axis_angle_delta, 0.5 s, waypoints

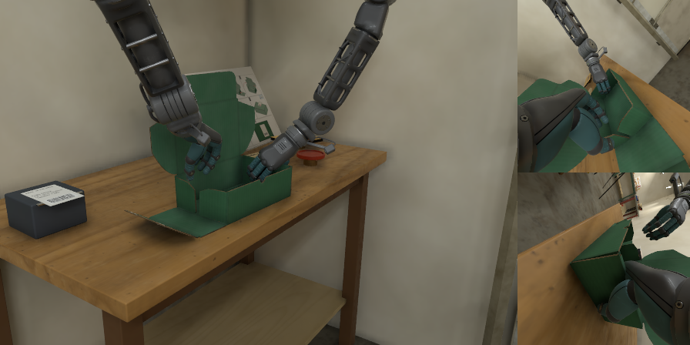R 17 -121 22, 59 -8 -80, 6 100 -5, 4, tips 13 39 123, 21 58 124, 4 58 124, -13 58 121. L -7 153 121, 39 -10 -92, 0 99 -11, 28, tips 16 -25 125, 21 -68 125, 4 -68 125, -13 -69 121. Base. Camera -665 870 419, 55 -78 -30, -82 -57 1

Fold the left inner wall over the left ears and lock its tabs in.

right position: 0.2 -0.1 -0.1; rotation: 0.03 -0.97 0.23 1.2; gripper: 0.0; thumb: 0.3 2.2 -1.0; index: -0.1 -1.1 -0.4; middle: 0.0 -0.6 -0.2; ring: 0.0 -0.3 -0.1
left position: 1.9 10.8 -2.3; rotation: -0.86 0.46 -0.20 26.9; gripper: 2.9; thumb: 0.0 0.0 0.0; middle: 0.0 0.1 0.0
base: 0.0 0.0 0.0
